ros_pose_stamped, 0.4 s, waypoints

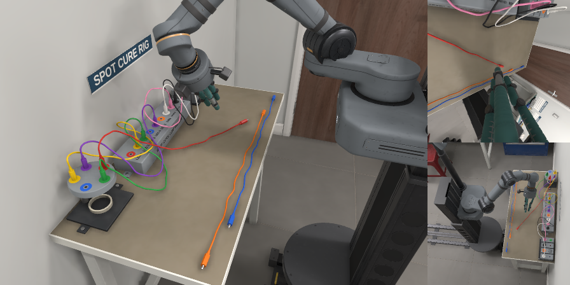R 514 37 146, -13 -54 -83, 69 -65 32, 24. Base. Camera 234 837 632, 26 -75 -61, -95 -32 -1
pose: {position: {x: 0.5137, y: 0.0372, z: 0.1458}, orientation: {x: 0.893, y: 0.342, z: -0.166, w: 0.241}}
gripper: {position: 0.0238}
base: {forward: 0.0000, left: 0.0000, turn_left: 0.000}

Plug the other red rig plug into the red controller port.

pose: {position: {x: 0.4772, y: -0.0556, z: 0.0544}, orientation: {x: 0.874, y: 0.223, z: -0.312, w: 0.300}}
base: {forward: 0.0001, left: 0.0000, turn_left: 0.000}
